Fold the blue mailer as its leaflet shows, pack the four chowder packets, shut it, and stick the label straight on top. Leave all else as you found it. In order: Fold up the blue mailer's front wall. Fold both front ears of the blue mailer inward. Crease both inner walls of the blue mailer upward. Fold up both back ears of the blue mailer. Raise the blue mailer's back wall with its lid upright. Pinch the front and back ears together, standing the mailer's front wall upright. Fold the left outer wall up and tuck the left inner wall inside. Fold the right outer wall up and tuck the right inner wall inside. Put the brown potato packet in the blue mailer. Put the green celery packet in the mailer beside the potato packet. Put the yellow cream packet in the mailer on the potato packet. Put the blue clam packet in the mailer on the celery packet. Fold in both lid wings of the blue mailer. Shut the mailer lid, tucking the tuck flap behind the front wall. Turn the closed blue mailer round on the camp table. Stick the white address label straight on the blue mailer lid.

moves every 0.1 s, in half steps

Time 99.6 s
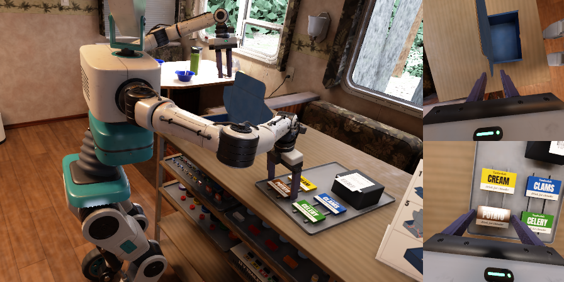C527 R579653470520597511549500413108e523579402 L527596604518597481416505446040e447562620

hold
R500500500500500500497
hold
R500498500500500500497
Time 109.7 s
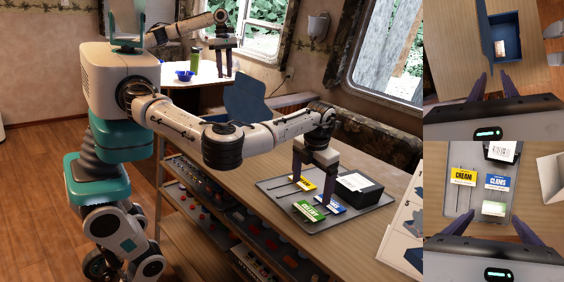C527 R590634440519597511549500413110e514576392 L527596604518597481416505446040e446560620

R513552506
R517558508
R515554506
R511546505
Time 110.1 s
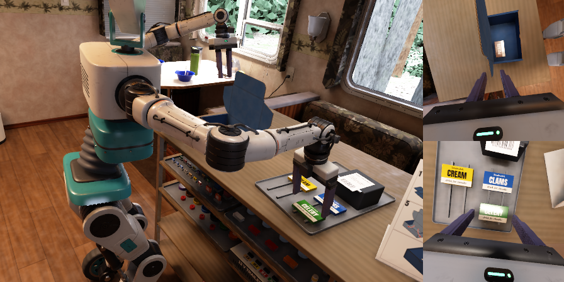C527 R593646441519598511549500413110e516578394 L527596604518597481416505446040e446560620

R508538505
R506532503
R504518500
hold
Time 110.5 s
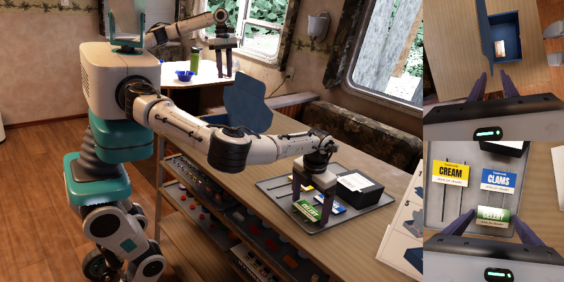C527 R595653442519597511549500413110e518579396 L527596604518597481416505446040e446560620

R500500502
R500500500500500500497
hold
hold
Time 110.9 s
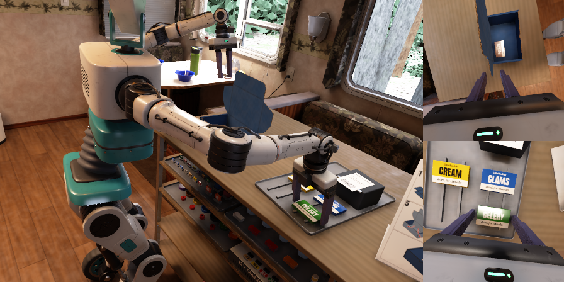C527 R595653442519597511549500413107e518579396 L527596604518597481416505446040e446560620

R498500500500500500497
hold
R500500500500500500497
hold
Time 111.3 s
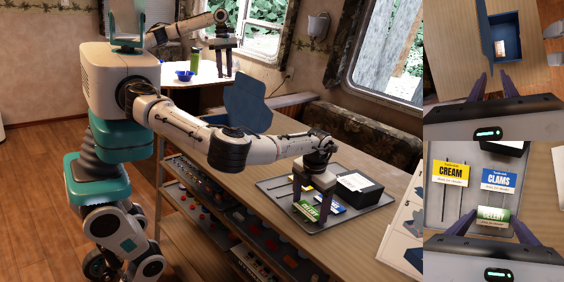C527 R594653442519597511549500413101e518579396 L527596604518597481416505446040e446560620

R500500500500500500497
hold
R500500500500500500497
hold
